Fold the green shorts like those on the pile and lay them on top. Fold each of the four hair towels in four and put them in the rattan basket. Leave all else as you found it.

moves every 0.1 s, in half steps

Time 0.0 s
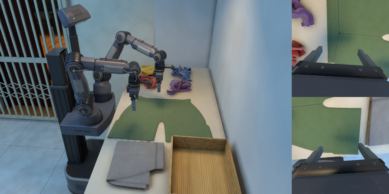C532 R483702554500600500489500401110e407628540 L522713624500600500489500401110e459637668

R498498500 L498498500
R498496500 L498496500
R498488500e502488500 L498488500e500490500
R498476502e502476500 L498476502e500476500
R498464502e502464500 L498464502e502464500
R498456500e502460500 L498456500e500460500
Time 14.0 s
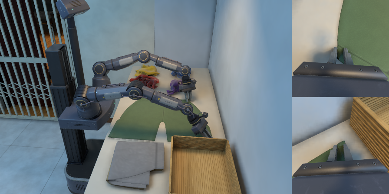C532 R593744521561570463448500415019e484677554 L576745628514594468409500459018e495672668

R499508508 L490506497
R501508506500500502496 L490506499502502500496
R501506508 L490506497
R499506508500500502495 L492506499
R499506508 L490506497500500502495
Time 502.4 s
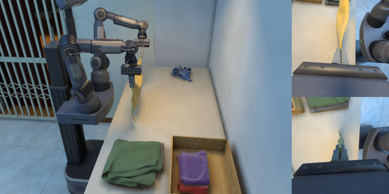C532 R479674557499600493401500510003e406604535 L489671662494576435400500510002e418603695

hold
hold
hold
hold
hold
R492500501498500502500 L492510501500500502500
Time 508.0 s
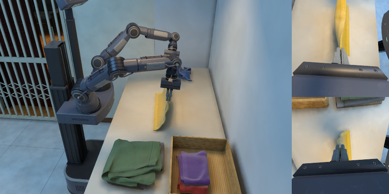C532 R531694552489599491401490510003e462632534 L541691657485578440401489510002e475626677

hold
hold
hold
hold
hold
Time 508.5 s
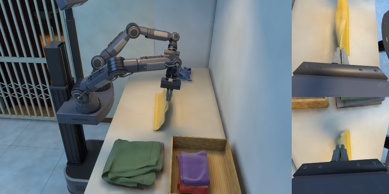C532 R531694552489599491401490510003e462632534 L541691657485578440401489510002e475626677

hold
hold
hold
hold
hold
hold
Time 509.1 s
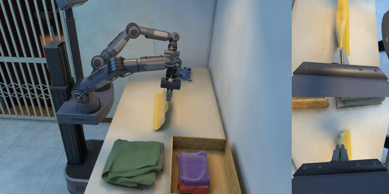C532 R531694552489599491401490510003e462632534 L541691657485578440401489510002e475626677

hold
hold
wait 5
R510522499500500496500 L510520499502500496500
R522544498499500492500 L522542498505500491500e519520488
R530558497499500490500 L528556497507500489500e523524485
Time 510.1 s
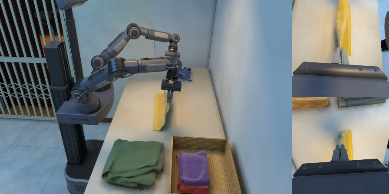C532 R533698552491599490401492510003e463633534 L544696657487580441401492510002e477628676

R528556497499500490500 L528552497507500489500e521522488
R522554498499500490500 L522550500507500489500e517520490
R518550498499500490500 L518550500509500489500
R516548498501500488500 L516546498509500487500
R516544498501500488500e509520489 L514544498509500489500
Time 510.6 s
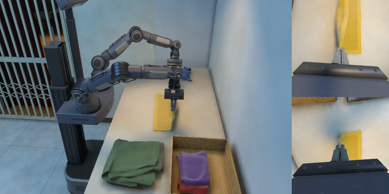C532 R539712551500599489401501510003e466638533 L550709656495584446401500510002e480632674

R508530499 L508528499
L502510500
L498498500500500498500
R498496500
hold
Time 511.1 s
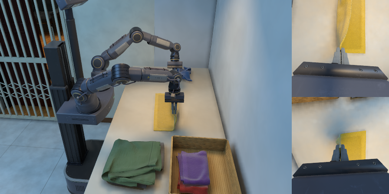C532 R541716551502599490401504510003e467640532 L551713656498586448401503510002e481633673

hold
hold
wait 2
R486502500499500494500 L482502500505506491500
R472504497501498488500 L464506500510514483500
R461508496500498486500 L452508499514518478500
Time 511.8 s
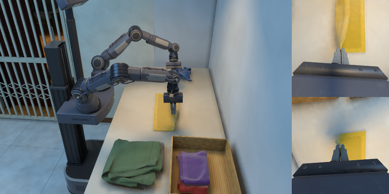C532 R538717551506599489401507510003e464637530 L548714656500587451401508515002e478628672

R464510498502498486500 L450512502516518480500
R468514500503498488500 L456516501516516482500
R470516499503498490500 L458518501516516484500
R470518499501498492500 L458520501517516486500e472474485
R470520499501498494500 L460524500517516488500e476480483
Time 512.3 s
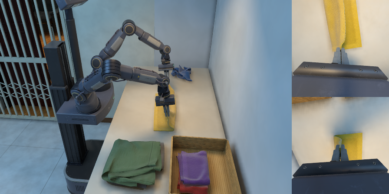C532 R530721550516598491402517508003e455631525 L537718656508593463407520531002e468619670

R470524497504498496500 L460526500517516488500e482484484
R472526499 L462528500517514490500
R474528499502498500500 L464532500517514494500
R476528501502498502500e501512488 L468534500518516496500
R478532498502498504500 L470536499518516498500
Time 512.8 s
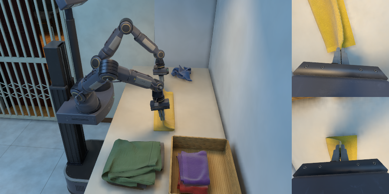C532 R523728550517598494402518507003e453631522 L528726656511596476414521546002e464616666

R480532498505498506500 L470536499518516500500
R480534500505498508500 L472538501517516504500
R482536500503498512500 L476540503517516504500
R484536500504498514500 L480542502517516506500
R488536499504498514500 L484542500517516506500
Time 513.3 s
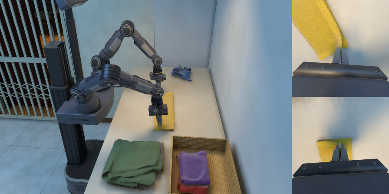C532 R519738550509600497401509506003e456636520 L521737656506599490421511561002e467618659

R490536499504498514500 L486542500517516508500
R490534501504498514500 L488540499515516508500e523532455
R494522501 L492524501511510505500
R496508500500500504500 L496508500504504502500
hold
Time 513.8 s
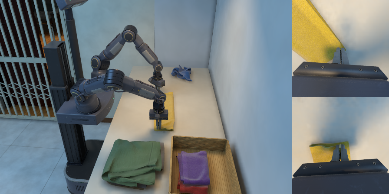C532 R517744549501600500400501505003e459642519 L519744656500600500428500569002e471624651

hold
hold
R498502502500500500510 L498500502500500500511
hold
hold
hold
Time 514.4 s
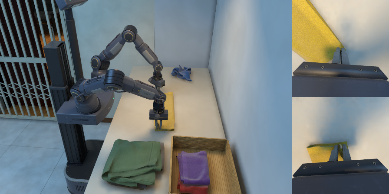C532 R517745550500600500400500505013e459642519 L519745656500600500428500569010e471624651

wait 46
R498498500500500500507 L498500500500500500507
R496498500 L496500502
R492500501500500500517 L494500505500500500517
R488500501 L491500507
R486500502500500500527 L491500509500500500513
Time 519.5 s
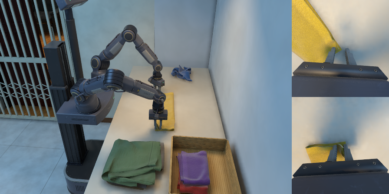C532 R516744550500600500400500505027e459641519 L519744657500600500428500569030e471623651

R486500502 L489502509
R488500501500500500510 L489502509500500500510
R486500502 L489500509
R486500502e495500492 L491500509
R486500502e495502492 L489500509
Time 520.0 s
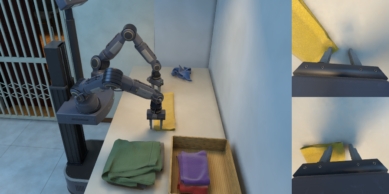C532 R513744550500600500400500505050e457640518 L516745659500600500428500569050e470622653

R486500502 L489500509
L493500507
R494496501 L496498504
R498486500 L498486502
R498468500 L498470500
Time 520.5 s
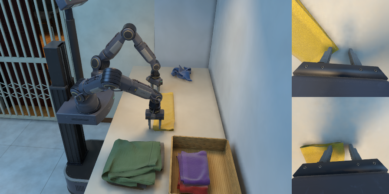C532 R511744550500600500400500505050e456639518 L515744660500600500428500569050e469621654

R498448502 L498450500
R498434504500498500500 L498436502500498500500
R504438516500486500500 L499436508500486500500
R507452531500474500503 L501448512500474500500e473480495
R510460539500468500500 L504454516500468500500e479486492
